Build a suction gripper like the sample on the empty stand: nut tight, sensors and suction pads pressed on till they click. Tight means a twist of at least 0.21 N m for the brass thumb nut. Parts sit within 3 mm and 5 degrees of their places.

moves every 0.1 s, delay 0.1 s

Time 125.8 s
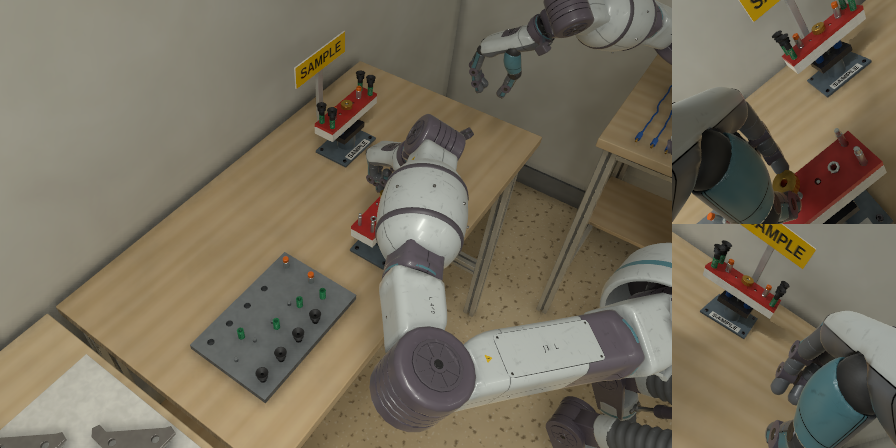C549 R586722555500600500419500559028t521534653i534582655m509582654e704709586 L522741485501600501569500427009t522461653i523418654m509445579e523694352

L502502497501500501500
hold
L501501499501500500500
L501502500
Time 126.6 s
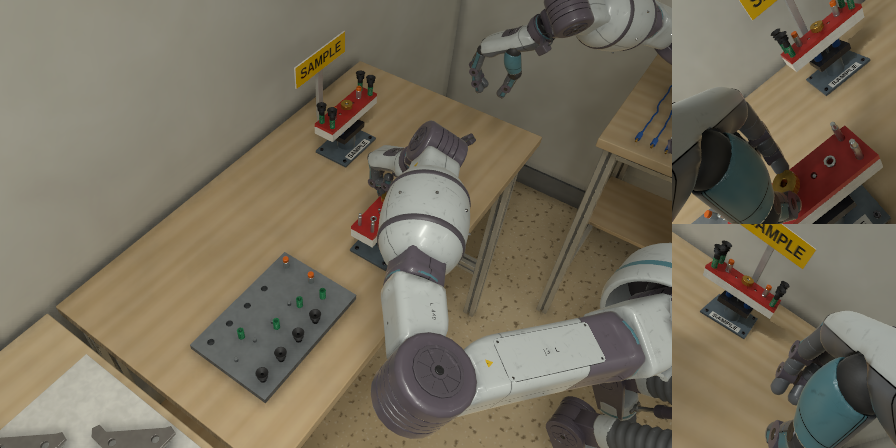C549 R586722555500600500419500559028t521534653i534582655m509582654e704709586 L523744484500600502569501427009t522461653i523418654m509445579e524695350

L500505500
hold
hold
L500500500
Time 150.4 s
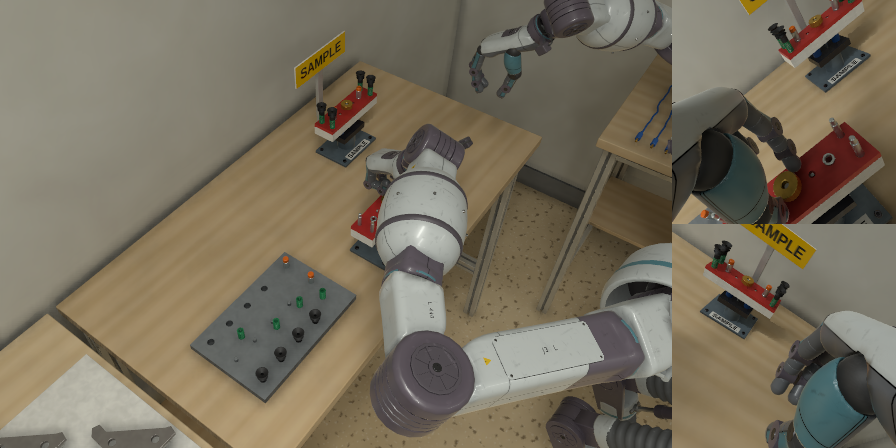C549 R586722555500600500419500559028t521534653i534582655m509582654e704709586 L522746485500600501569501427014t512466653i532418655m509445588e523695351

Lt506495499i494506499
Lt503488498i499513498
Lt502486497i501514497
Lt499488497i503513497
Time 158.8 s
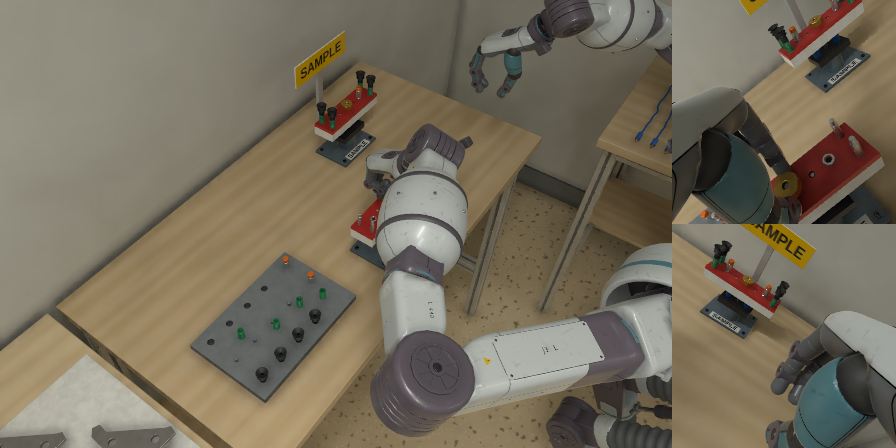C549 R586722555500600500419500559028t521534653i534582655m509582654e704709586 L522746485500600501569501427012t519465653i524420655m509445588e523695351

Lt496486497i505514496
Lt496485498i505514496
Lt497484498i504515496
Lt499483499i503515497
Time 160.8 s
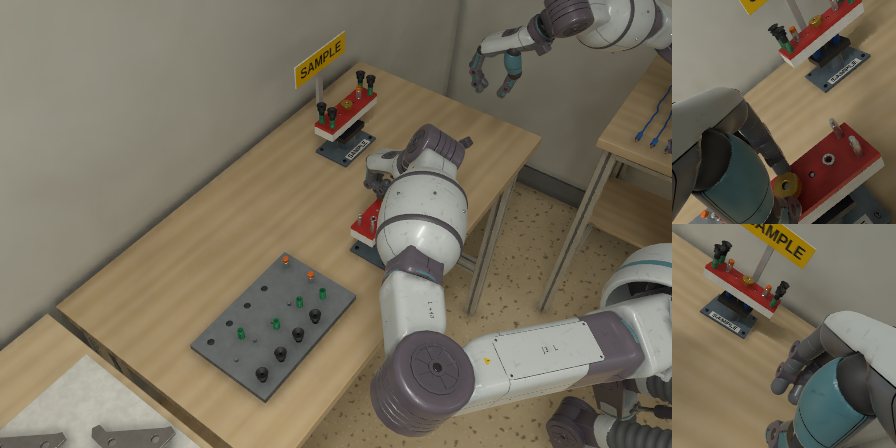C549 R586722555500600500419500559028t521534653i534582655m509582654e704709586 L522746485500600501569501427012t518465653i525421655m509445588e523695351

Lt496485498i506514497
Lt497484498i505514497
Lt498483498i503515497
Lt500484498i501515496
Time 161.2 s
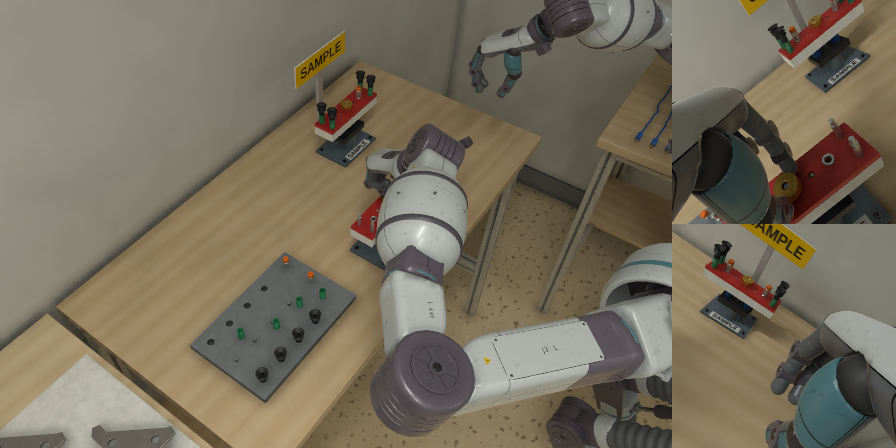C549 R586722555500600500419500559028t521534653i534582655m509582654e704709586 L522746485500600501569501427006t510461653i535424655m509445588e523695351

Lt502485498i499514496
Lt496499500i503501500
Lt495502500i505498500
Lt497503500i503497500
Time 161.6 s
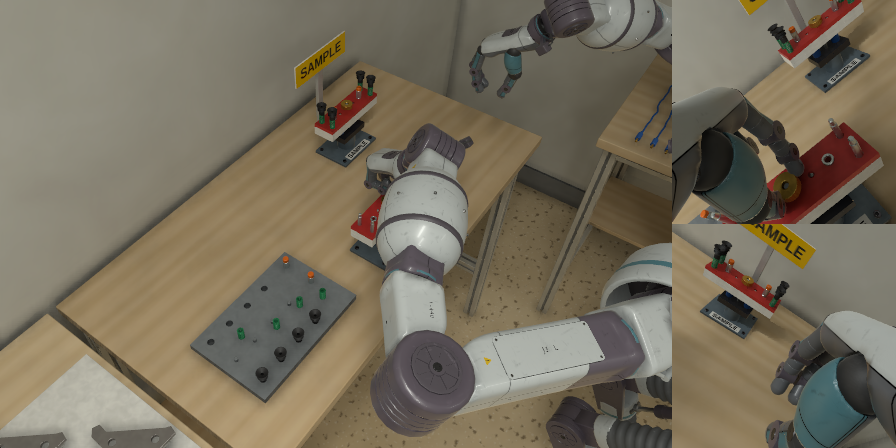C549 R586722555500600500419500559028t521534653i534582655m509582654e704709586 L522746485500600501569501427000t504457653i540428655m509445588e523695351

Lt503507500i497493500
Lt512510500i489491500
Lt517510500i484491500
Lt515505500i486496500
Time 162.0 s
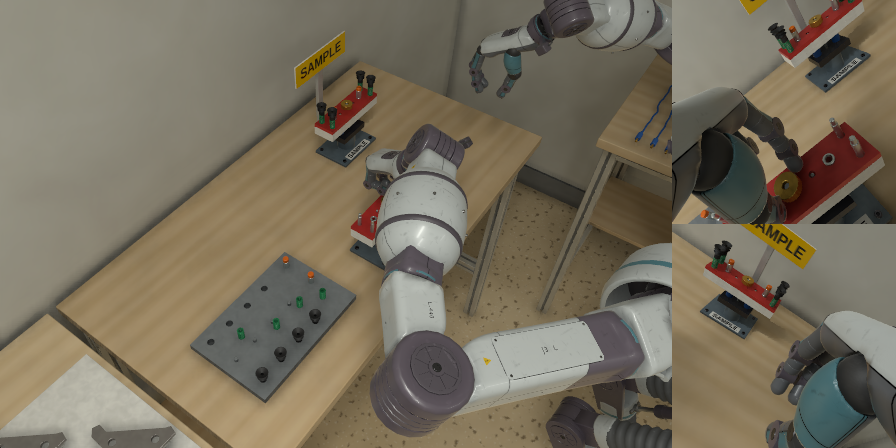C549 R586722555500600500419500559028t521534653i534582655m509582654e704709586 L522746485500600501569501427013t510465653i535419655m509445588e523695351

Lt509498499i492503499
Lt504490498i498510498
Lt502486498i501514498
Lt499487498i502513498
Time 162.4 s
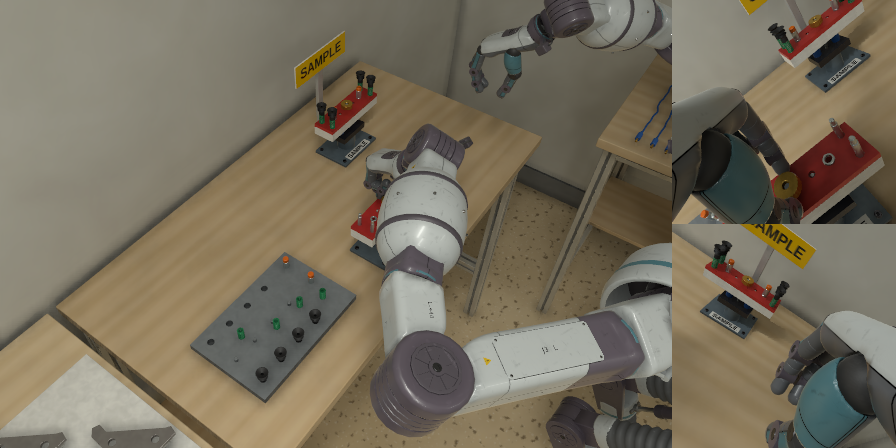C549 R586722555500600500419500559028t521534653i534582655m509582654e704709586 L522746485500600501569501427013t521466652i524420655m509445588e523695351

Lt498488498
Lt497487497i504513496
Lt496487497i505513496
Lt496485497i506514496
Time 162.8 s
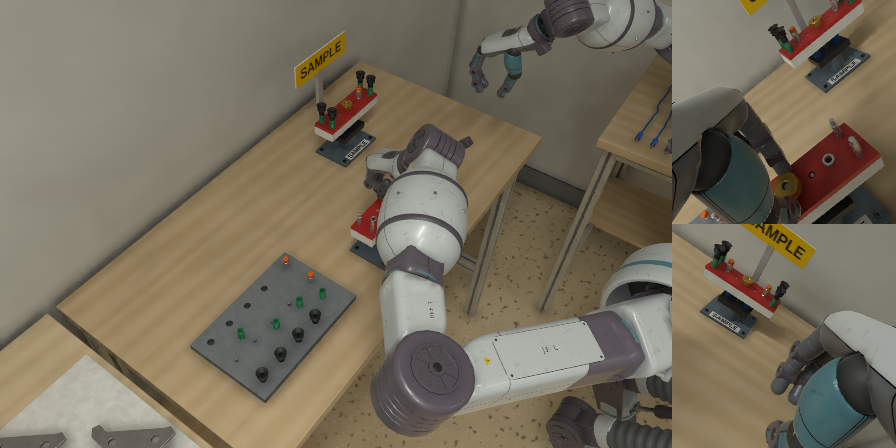C549 R586722555500600500419500559028t521534653i534582655m509582654e704709586 L522746485500600501569501427011t518465653i526421655m509445588e523695351

Lt496484498i505514497
Lt498484498i504515497
Lt499484498i502515496
Lt501485498i500515496
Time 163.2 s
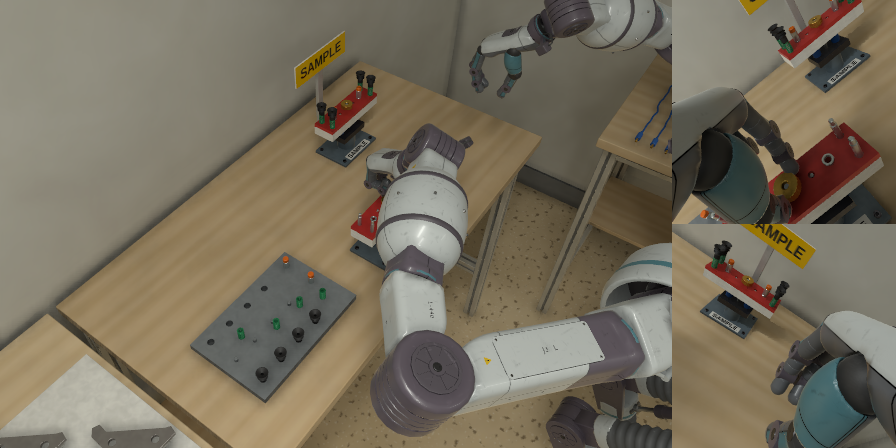C549 R586722555500600500419500559028t521534653i534582655m509582654e704709586 L522746485500600501569501427004t508460653i536425655m509445588e523695351

Lt497497500i503502500
Lt496501500i504499500
Lt496502500i504497500
Lt500505500i499495500
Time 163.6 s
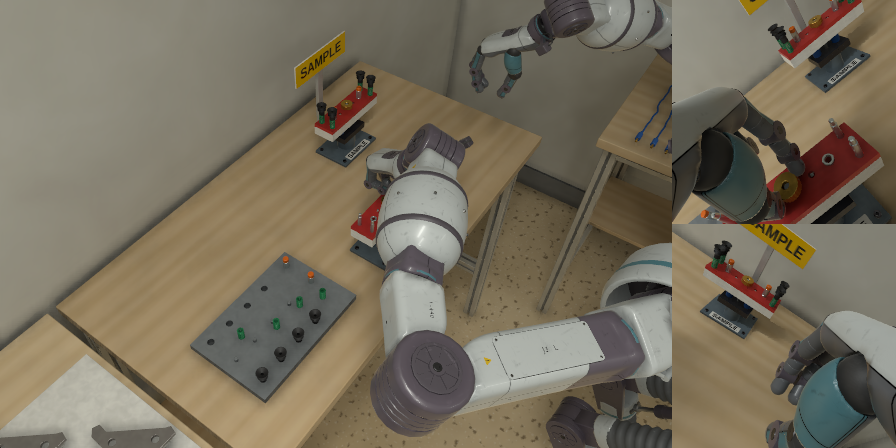C549 R586722555500600500419500559028t521534653i534582655m509582654e704709586 L522746485500600501569501427001t503458653i541427655m509445588e523695351

Lt508509500i492492500
Lt515510500i485491500
Lt516508500i484493500
Lt511501499i489499499
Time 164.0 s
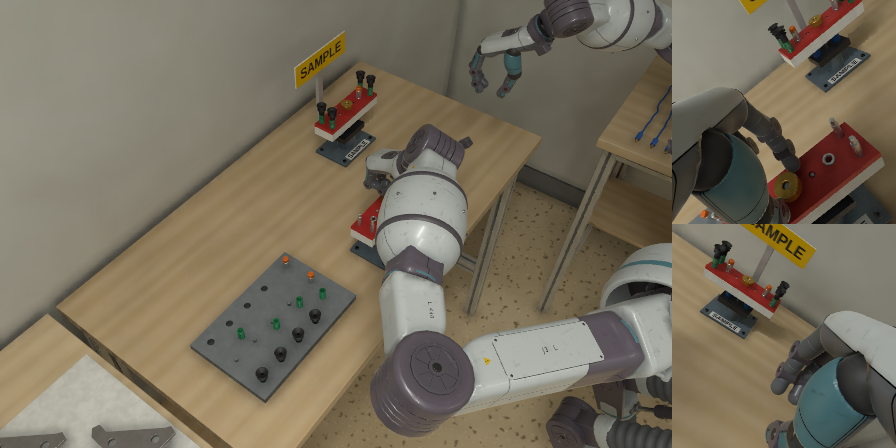C549 R586722555500600500419500559028t521534653i534582655m509582654e704709586 L522746485500600501569501427015t513467653i531418655m509445588e523695351

Lt506493499i496507499
Lt503487498i500513498
Lt499487498i502514498
hold
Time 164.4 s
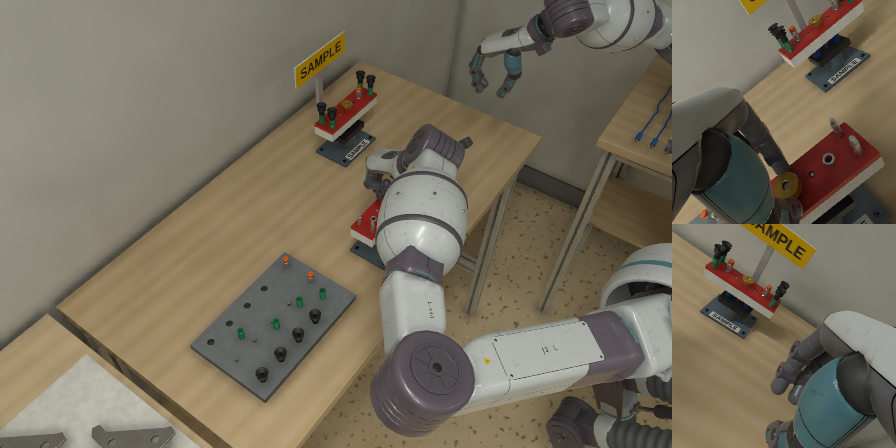C549 R586722555500600500419500559028t521534653i534582655m509582654e704709586 L522746485500600501569501427012t521465653i523420655m509445588e523695351

Lt498488497i504513496
Lt497487497i505513496
Lt497486497i506513496
Lt496485498i505514497
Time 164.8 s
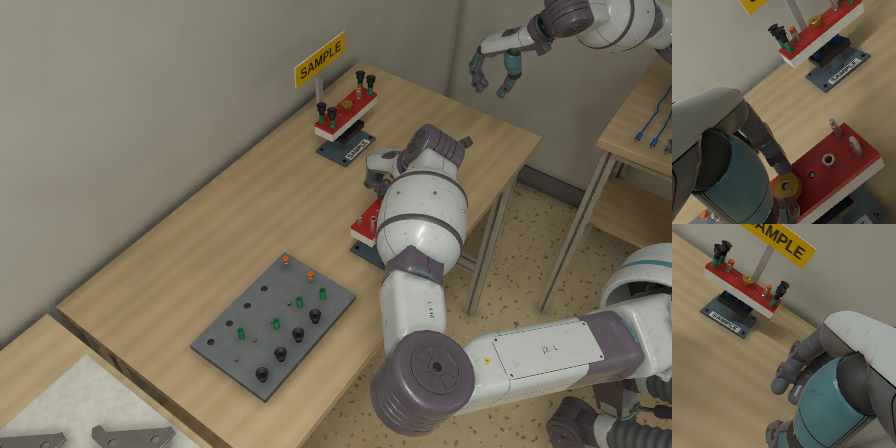C549 R586722555500600500419500559028t521534653i534582655m509582654e704709586 L522746485500600501569501427011t516464652i528422655m509445588e523695351

Lt497484498i504514496
Lt499484498i503515496
Lt501484498i501515496
Lt496497500i503504500
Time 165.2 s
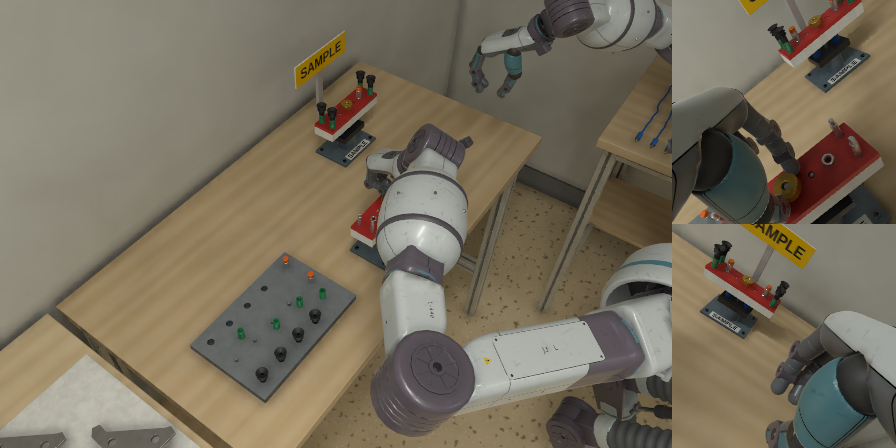C549 R586722555500600500419500559028t521534653i534582655m509582654e704709586 L522746485500600501569501427003t507459653i537426655m509445588e523695351

Lt496500500i504501500
Lt495502500i504499500
Lt498503500i501497500
Lt505507500i495492500
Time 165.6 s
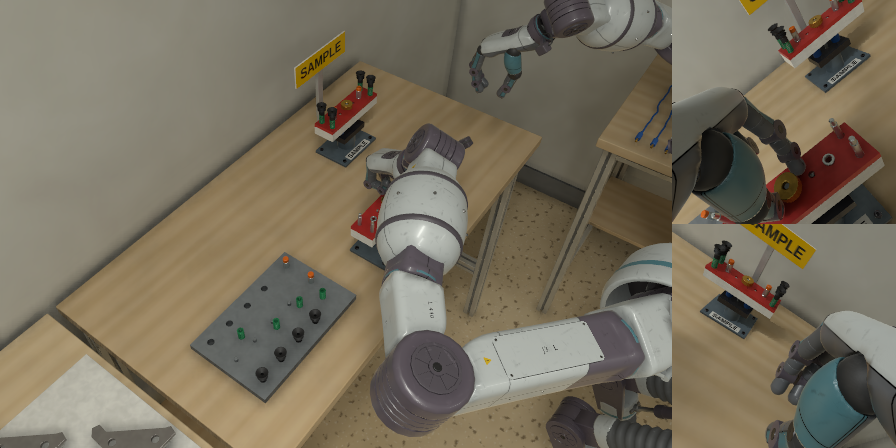C549 R586722555500600500419500559028t521534653i534582655m509582654e704709586 L522746485500600501569501427002t501459653i542427655m509445588e523695351

Lt513509500i488490500
Lt517509500i484492500
Lt513504500i487497500
Lt508497499i493505499
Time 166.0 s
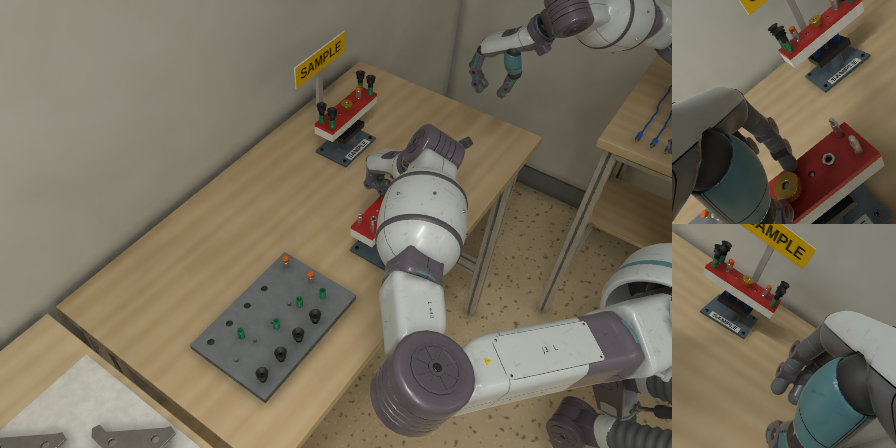C549 R586722555500600500419500559028t521534653i534582655m509582654e704709586 L522746485500600501569501427017t517468653i528416655m509445588e523695351

Lt504489498i499511498
Lt502486498i501514498
Lt499487498i502513498
Lt498488498i503513497
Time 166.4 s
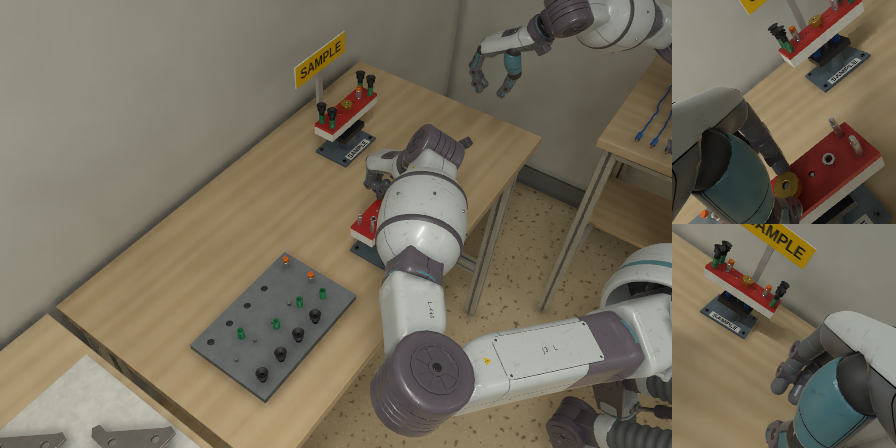C549 R586722555500600500419500559028t521534653i534582655m509582654e704709586 L522746485500600501569501427012t521465653i523420655m509445588e523695351

Lt497487497i505513496
Lt496486497i505514496
Lt496485497i505514496
Lt497484498i505514497
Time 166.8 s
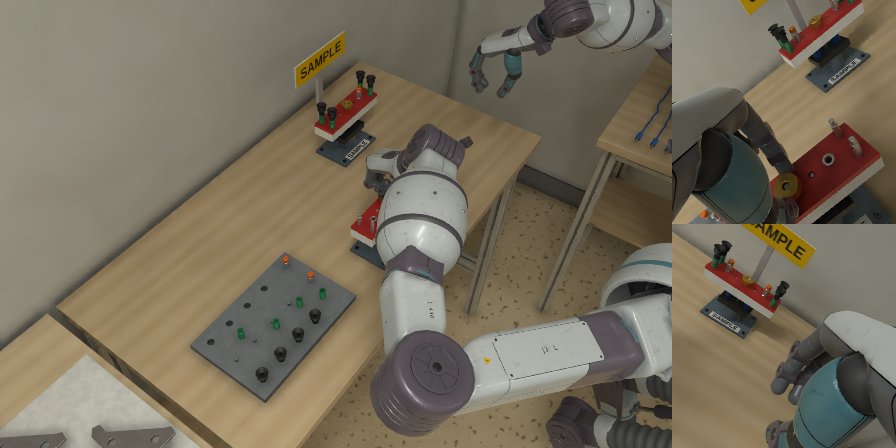C549 R586722555500600500419500559028t521534653i534582655m509582654e704709586 L522746485500600501569501427010t514464653i529422655m509445588e523695351

Lt498484498i504515496
Lt500484498i502515496
Lt502485498i500514496
Lt496498500i503502500
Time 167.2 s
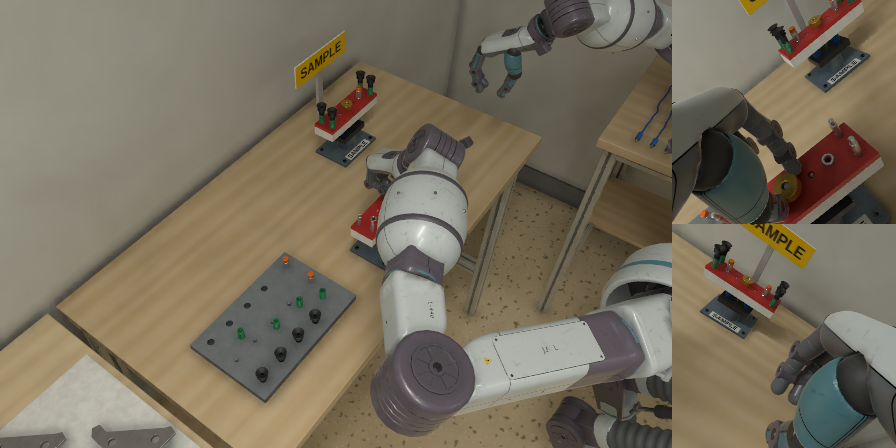C549 R586722555500600500419500559028t521534653i534582655m509582654e704709586 L522746485500600501569501427001t506458653i538427655m509445588e523695351

Lt495501500i504499500
Lt496503500i503497500
Lt502506500i498494500
Lt510510500i491491500
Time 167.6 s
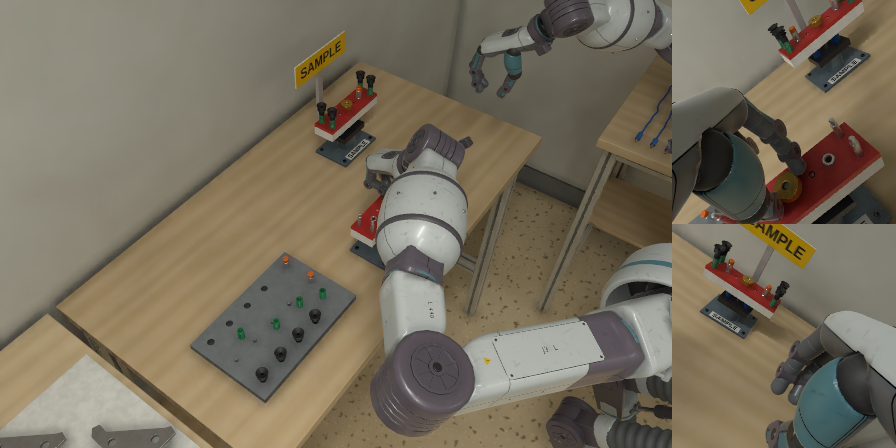C549 R585722555500600500419500559028t521534653i534582655m509582654e704709586 L522746485500600501569501427003t501459653i542426655m509445588e523695351

Lt517510500i485491500
Lt516507500i485494500
Lt510500499i491501499
Lt505492499i497509499
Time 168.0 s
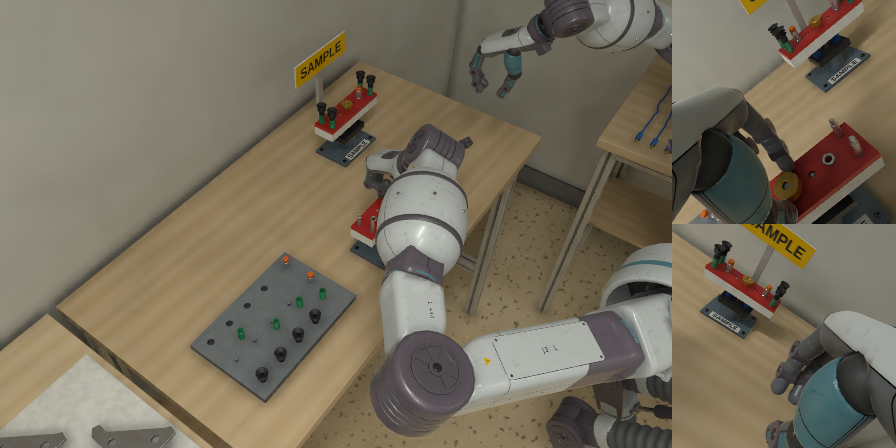C549 R586722555500600500419500559028t521534653i534582655m509582654e704709586 L522746485500600501569501427018t519469653i525416655m509445588e523695351

Lt502486498i500514498
Lt499487498i502513498
Lt498488497
Lt497488497i504513496
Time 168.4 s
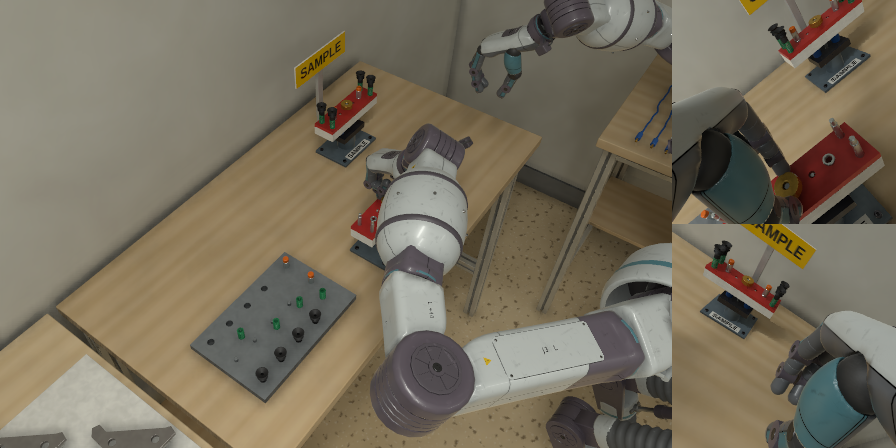C549 R586722555500600500419500559028t521534653i534582655m509582654e704709586 L522746485500600501569501427012t520465653i524420655m509445588e523695351

Lt497487497i505513496
Lt496486497i505514496
Lt497484498i505514497
Lt498484498i504515497
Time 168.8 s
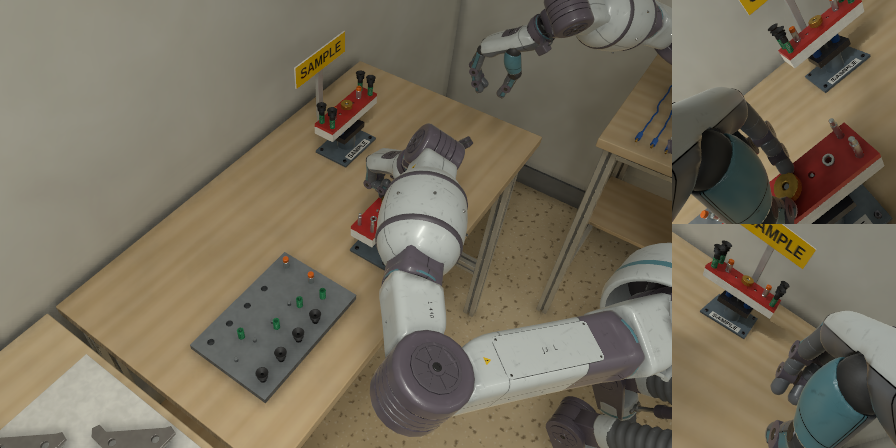C549 R586722555500600500419500559028t521534653i534582655m509582654e704709586 L522746485500600501569501427009t513463652i531422655m509445588e523695351

Lt499484498i503515496
Lt501484498i500515496
Lt496497500i503503500
Lt495500500i503500500
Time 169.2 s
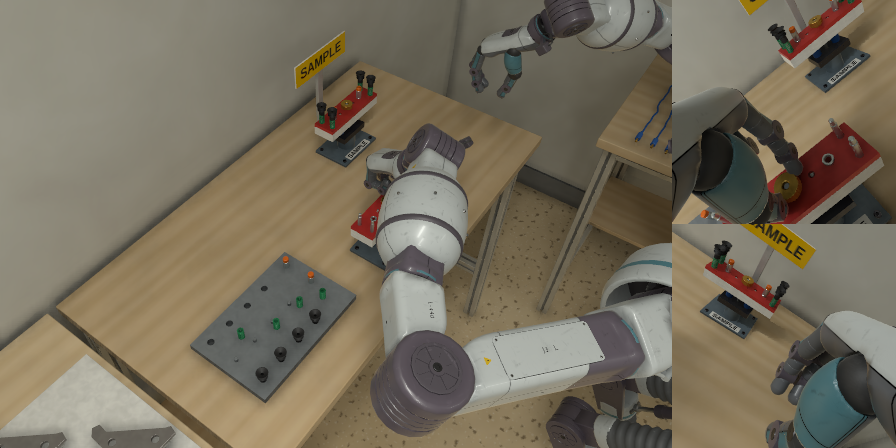C549 R586722555500600500419500559028t521534653i534582655m509582654e704709586 L522746485500600501569501427001t506457653i539428655m509445588e523695351

Lt495502500i504498500
Lt499504500i500496500
Lt507508500i494492500
Lt515510500i487491500
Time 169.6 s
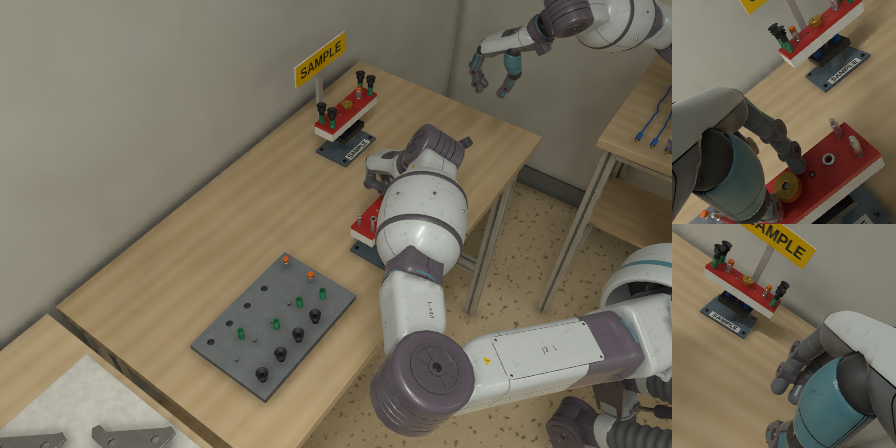C549 R585722555500600500419500559028t521534653i534582655m509582654e704709586 L522746485500600501569501427005t502460653i541425655m509445588e523695351

Lt517508500i484492500
Lt512503500i488498500
Lt507495499i495506499
Lt503488498i499513498
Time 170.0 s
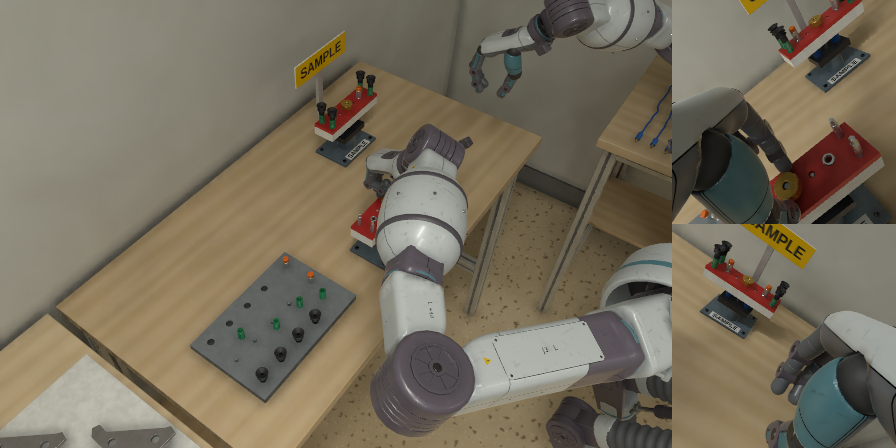C549 R586722555500600500419500559028t521534653i534582655m509582654e704709586 L522746485500600501569501427017t520468653i524417655m509445588e523695351

Lt502486497i501514497
Lt499488498i502513497
Lt498488498i504512497
Lt497487497i505513496
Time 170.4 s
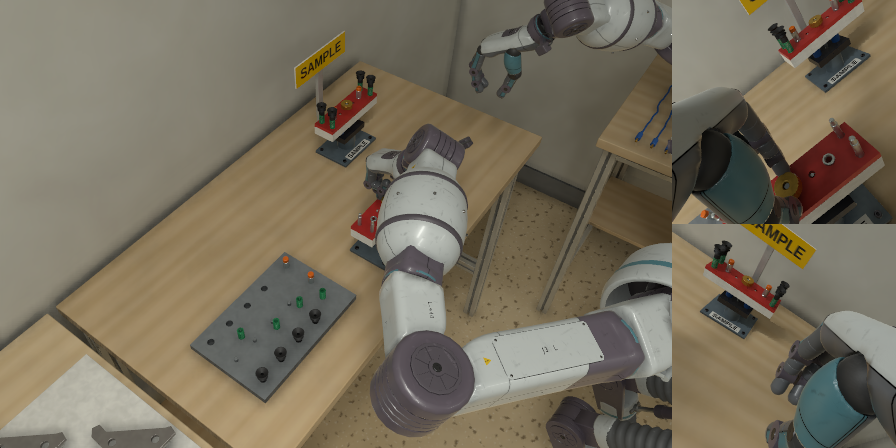C549 R586722555500600500419500559028t521534653i534582655m509582654e704709586 L522746485500600501569501427012t520465653i524420655m509445588e523695351

Lt496486497i505514496
Lt496485497i505514496
Lt497484498i505515497
Lt498483498i504515496
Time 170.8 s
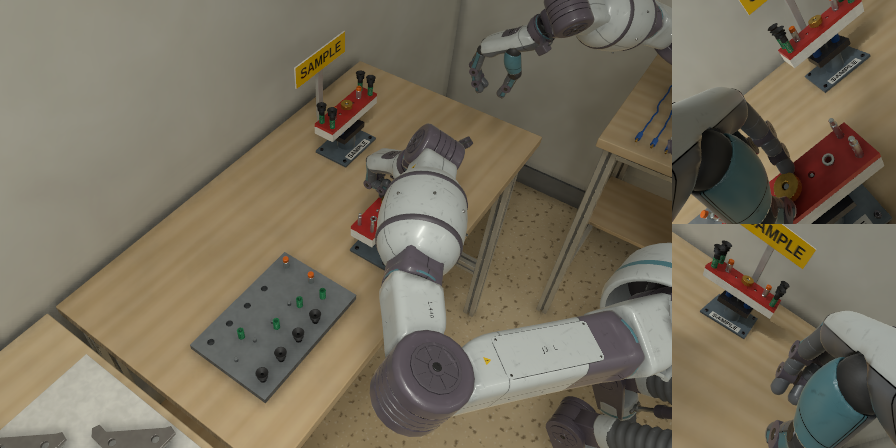C549 R586722555500600500419500559028t521534653i534582655m509582654e704709586 L522746485500600501569501427008t512462653i532423655m509445588e523695351

Li501515496
Lt502485498i499514496
Lt496499500i503501500
Lt495502500i505498500
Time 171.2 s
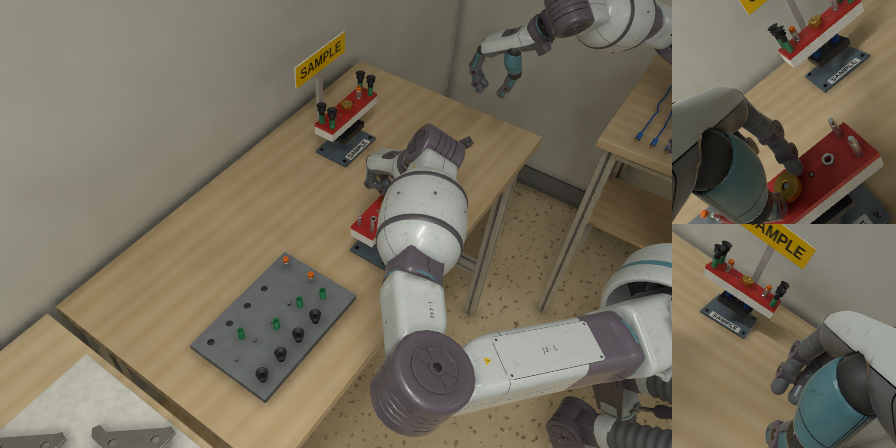C549 R586722555500600500419500559028t521534653i534582655m509582654e704709586 L522746485500600501569501427000t505457653i539428655m509445588e523695351

Lt497503500i503497500
Lt503507500i497493500
Lt511510500i489491500
Lt517509500i484491500
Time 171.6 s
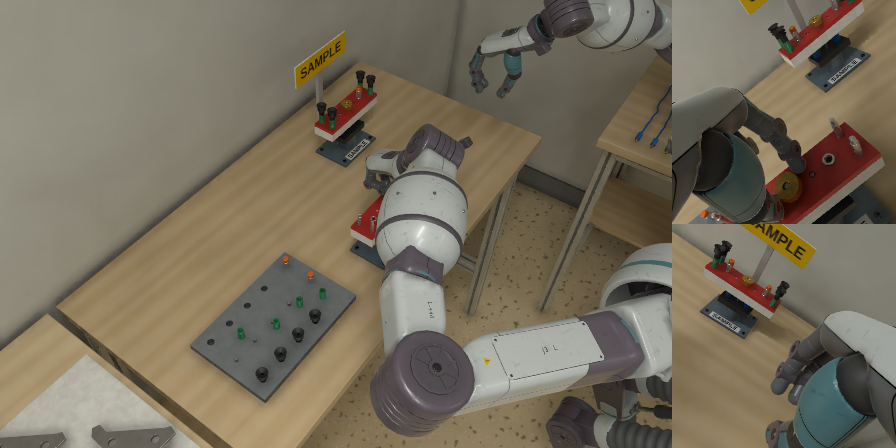C549 R585722555500600500419500559028t521534653i534582655m509582654e704709586 L522746485500600501569501427008t504462653i540423655m509445588e523695351

Lt515505500i486496500
Lt509498499i492503499
Lt504491498i498510498
Lt502486498i501514498
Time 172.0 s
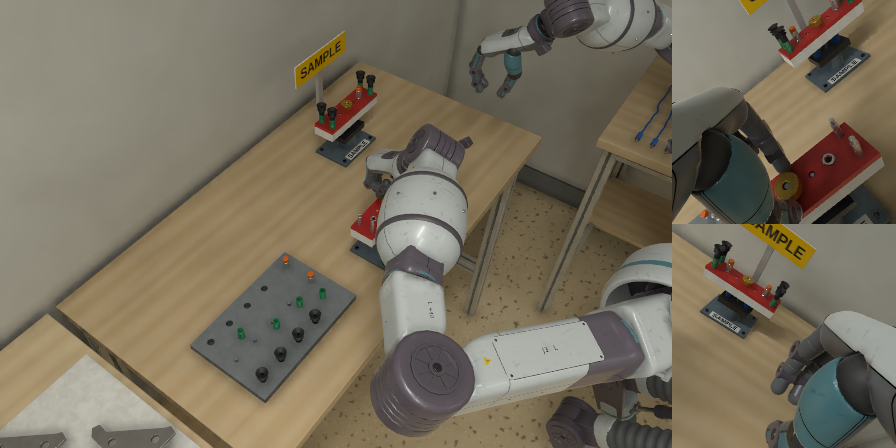C549 R586722555500600500419500559028t521534653i534582655m509582654e704709586 L522746485500600501569501427015t521467652i524418655m509445588e523695351

Lt499487498i502513498
Lt498488498
Lt497487497i504513496
Lt497487497i505513496
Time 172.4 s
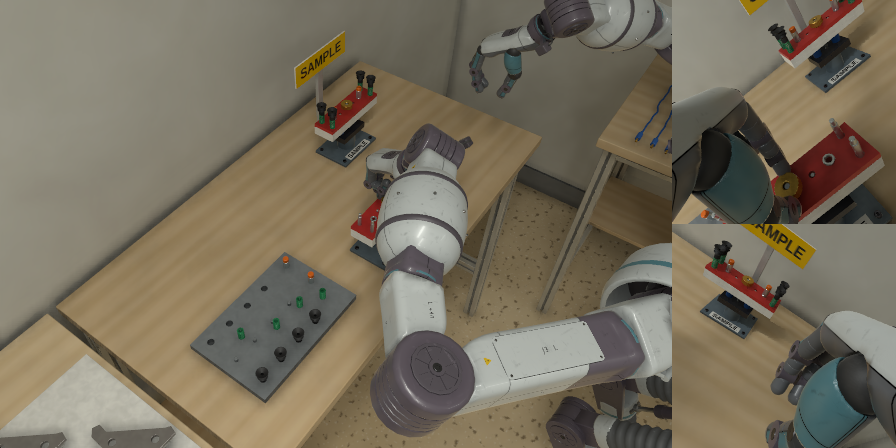C549 R586722555500600500419500559028t521534653i534582655m509582654e704709586 L522746485500600502569501427012t519465653i524421655m509445588e523695351

Lt496485497i505514496
Lt497484498i505514497
Lt497484498i504515497
Lt499484498i502515496
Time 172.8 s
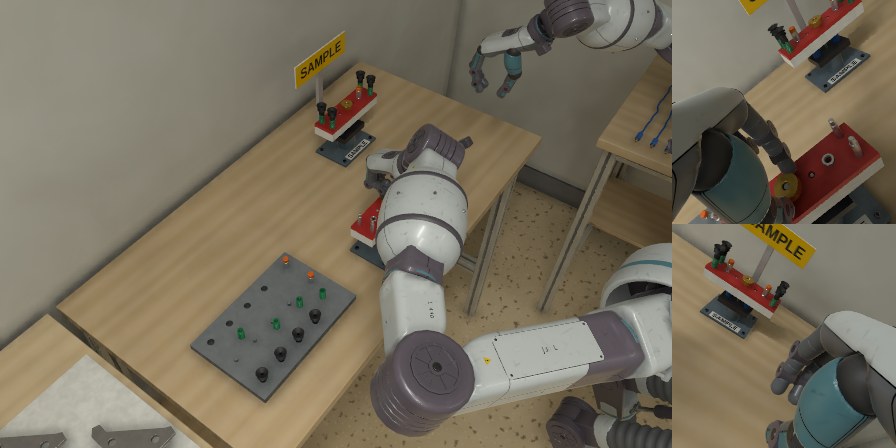C549 R586722555500600500419500559028t521534653i534582655m509582654e704709586 L522746485500600501569501427007t511461653i533424655m509445588e523695351

Lt501484498i500515496
Lt496497500i503503500
Lt495501500i504499500
Li504498500
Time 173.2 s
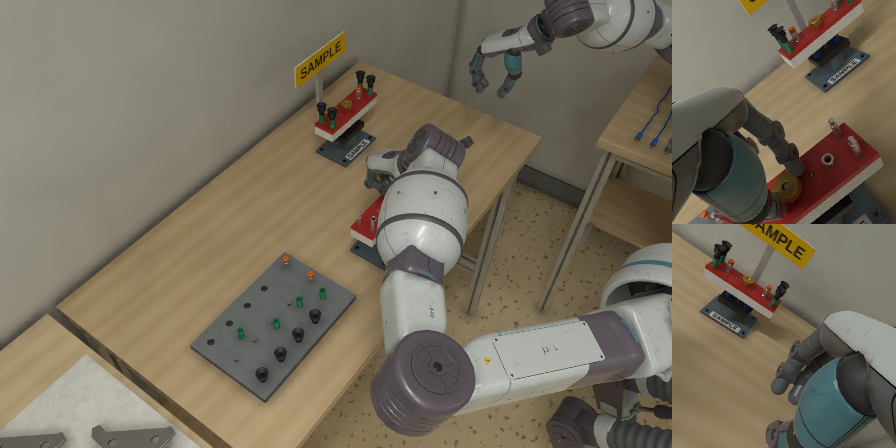C549 R586722555500600500419500559028t521534653i534582655m509582654e704709586 L522745485500600501569501427000t504457653i540428655m509445588e523695351

Lt501505500i500495500
Lt508509500i492492500
Lt515510500i485491500
Lt516508500i484493500
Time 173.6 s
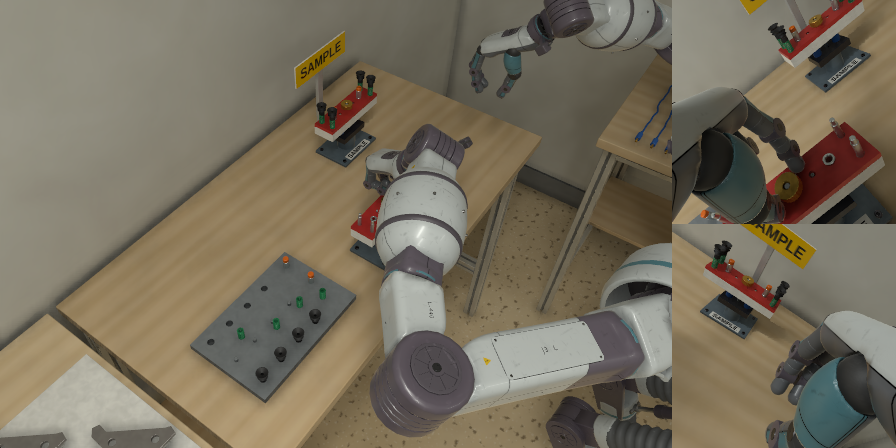C549 R586722555500600500419500559028t521534653i534582655m509582654e704709586 L522746485500600501569501427010t507464653i537421655m509445588e523695351

Lt512502499i490499499
Lt506493499i496507499
Lt503487498i500513498
Lt499487498i502514498
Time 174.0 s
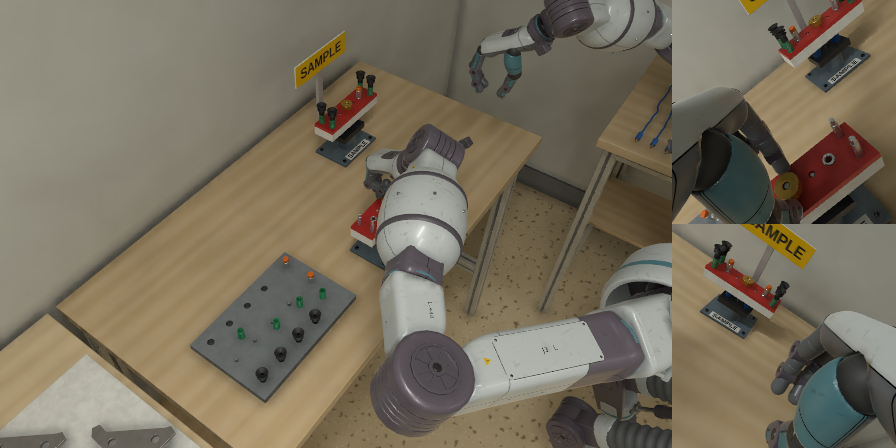C549 R586722555500600500419500559028t521534653i534582655m509582654e704709586 L522746485500600501569501427013t521466652i524419655m509445588e523695351

Li502513497
Lt497488497i503513496
Lt497487497i505513496
Lt496486497i506513496
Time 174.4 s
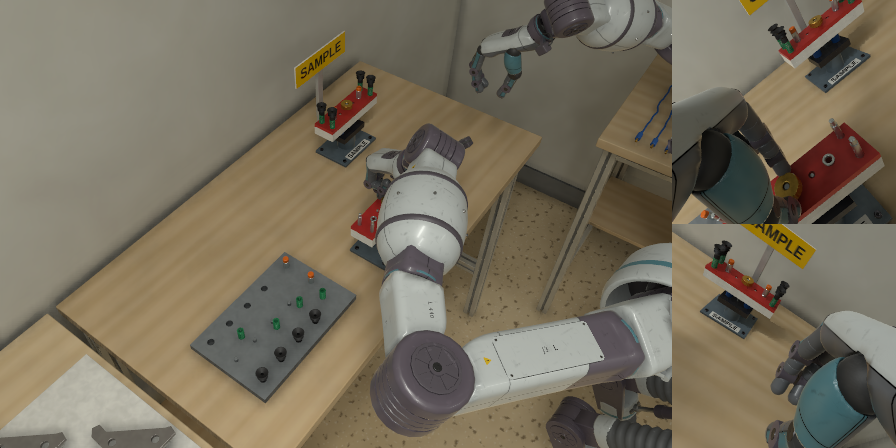C549 R586722555500600500419500559028t521534653i534582655m509582654e704709586 L522746485500600501569501427012t518465653i525421655m509445588e523695351

Lt497484498i506514497
Lt497484498i504514497
Lt499484498i503515496
Lt500484498i500515496
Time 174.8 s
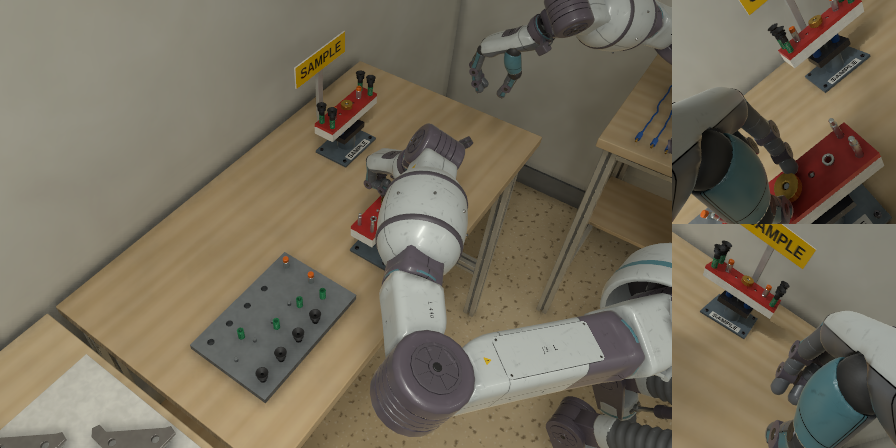C549 R586722555500600500419500559028t521534653i534582655m509582654e704709586 L522746485500600501569501427005t509460653i535424655m509445588e523695351

Lt496496500i503504500
Lt496499500i504501500
Lt496502500i505499500
Lt499504500i502497499
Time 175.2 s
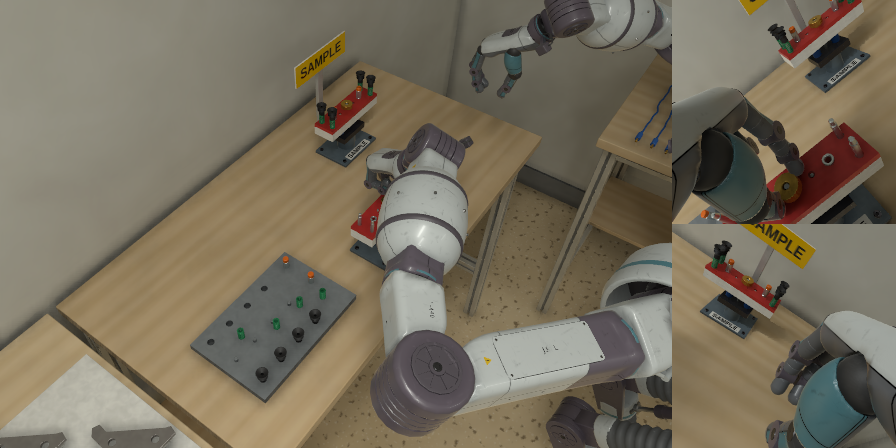C549 R586722555500600500419500559028t521534653i534582655m509582654e704709586 L522746485500600501569501427001t503457653i541427655m509445588e523695351

Lt505508500i495493500
Lt512510500i487490500
Lt517509500i484492500
Lt513504500i487497500
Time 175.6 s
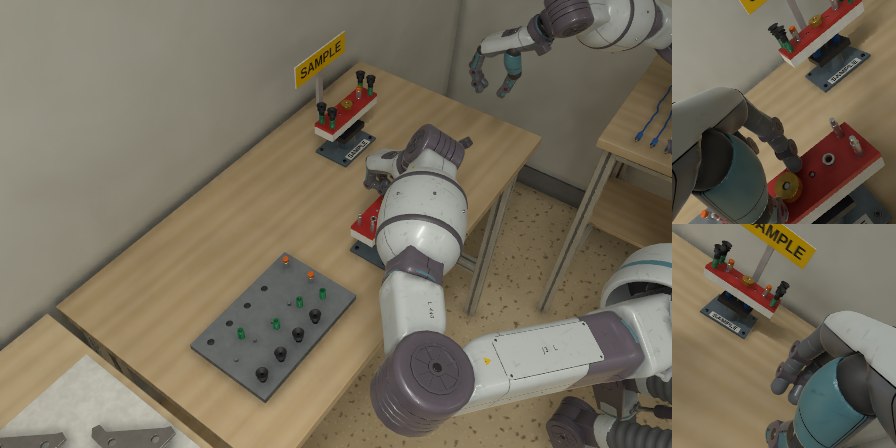C549 R586722555500600500419500559028t521534653i534582655m509582654e704709586 L522746485500600501569501427014t511466653i533419655m509445588e523695351

Lt508496499i494504499
Lt504489498i499511498
Lt502486497i501514497
Lt499487498
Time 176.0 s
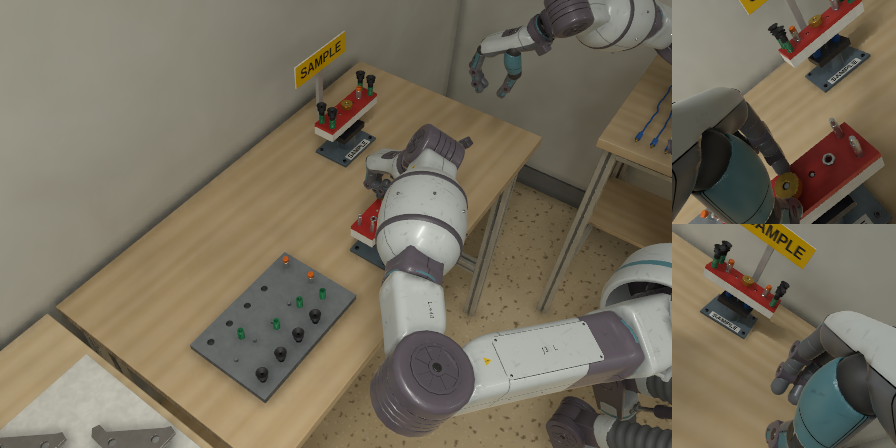C549 R586722555500600500419500559028t521534653i534582655m509582654e704709586 L522746485500600501569501427013t521466652i524420655m509445588e523695351

Lt498488497i503513497
Lt496487497i504513497
Lt496486498i505514497
Lt496485498i505514497
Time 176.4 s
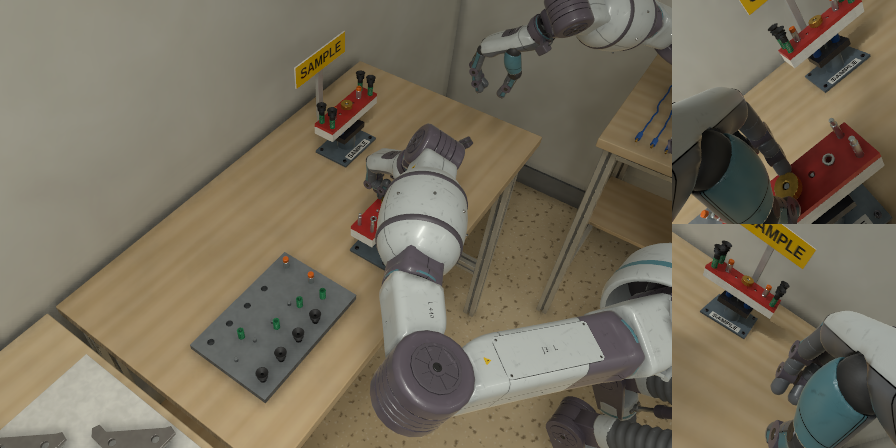C549 R586722555500600500419500559028t521534653i534582655m509582654e704709586 L522746485500600501569501427011t517464652i526421655m509445588e523695351

Lt497484498i505515497
Lt498483498i504515497
Lt500484498i502515496
Lt502485498i500515496
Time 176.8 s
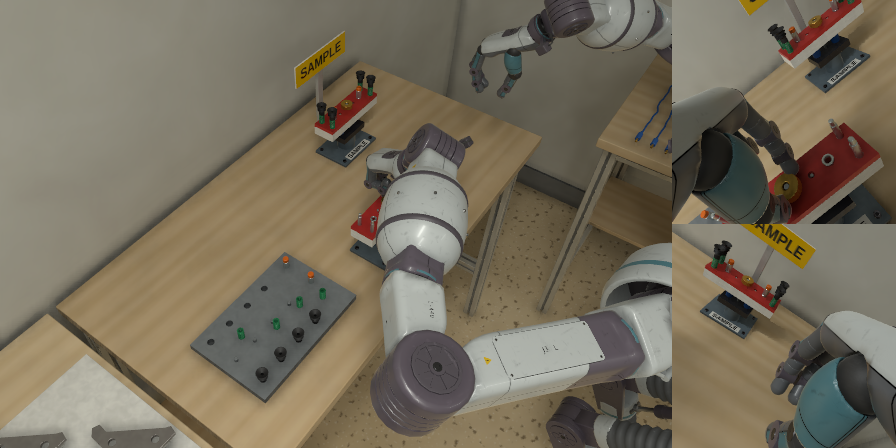C549 R586722555500600500419500559028t521534653i534582655m509582654e704709586 L522745485500600501569501427004t508459653i536425656m509445588e523695351

Lt497498500i504502500
Lt495501500i505499500
Lt496503500i503497500
Lt501506500i498494500
